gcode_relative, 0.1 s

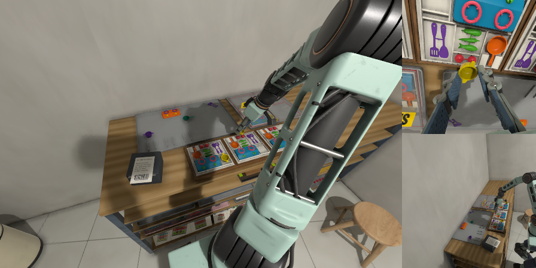R 465 -259 82, 30 13 -95, -42 91 -1, 33. Base. Camera -3 108 603, 67 -23 -70, -33 -94 0

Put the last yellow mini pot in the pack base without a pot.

G91 G1 X-23.1 Y-13.7 Z-0.3 A-0.1 B-0.2 C2.2 S27.8
